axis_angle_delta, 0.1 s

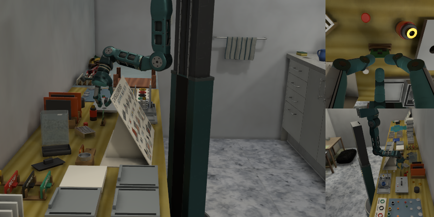R 294 -145 104, 0 1 -100, -83 -55 -1, 22, tips 0 -19 152, 17 10 152, -17 10 152. Base. Camera 936 1643 620, -46 -84 -27, -88 47 3

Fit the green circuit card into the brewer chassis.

position: 0.0 0.0 -0.1; rotation: -0.91 -0.27 0.31 0.2; gripper: 2.2; thumb: 0.0 0.0 0.0; index: 0.0 0.0 0.0; middle: 0.0 0.0 0.0
base: 0.0 0.0 0.0
